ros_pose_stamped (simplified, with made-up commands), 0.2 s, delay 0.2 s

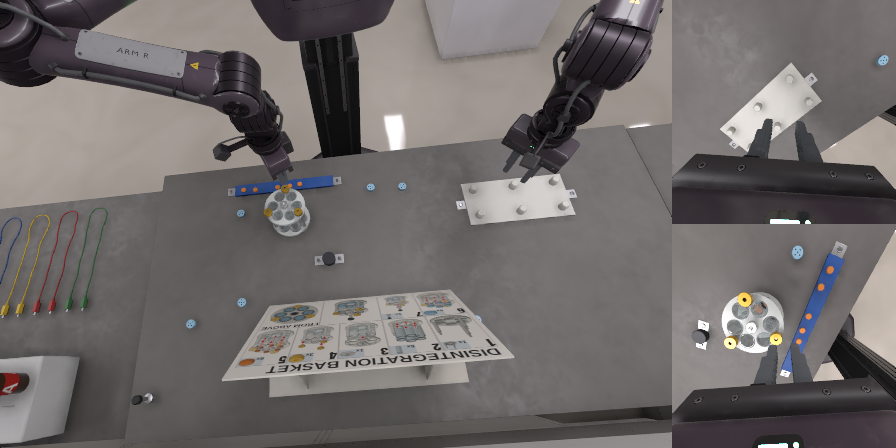R 314 -165 135, 0 0 -100, -94 -35 0, 17. L 420 337 157, 0 0 -100, -77 -64 0, 30. Base. Camera 746 -42 790, -40 -2 -92, 14 99 -9
right_pose: {position: {x: 0.3141, y: -0.1649, z: 0.1345}, orientation: {x: -0.821, y: 0.571, z: -0.002, w: 0.000}}
right_gripper: {position: 0.0169}
left_pose: {position: {x: 0.4198, y: 0.3370, z: 0.1571}, orientation: {x: -0.904, y: 0.427, z: 0.000, w: 0.001}}
left_gripper: {position: 0.0299}
base: {forward: 0.0000, left: 0.0000, turn_left: 0.000}

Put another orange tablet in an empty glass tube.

right_pose: {position: {x: 0.2709, y: -0.1349, z: 0.0747}, orientation: {x: -0.822, y: 0.570, z: -0.001, w: -0.001}}
right_gripper: {position: 0.0219}
left_pose: {position: {x: 0.4206, y: 0.3380, z: 0.1563}, orientation: {x: -0.904, y: 0.427, z: -0.001, w: 0.001}}
base: {forward: 0.0001, left: -0.0001, turn_left: 0.000}
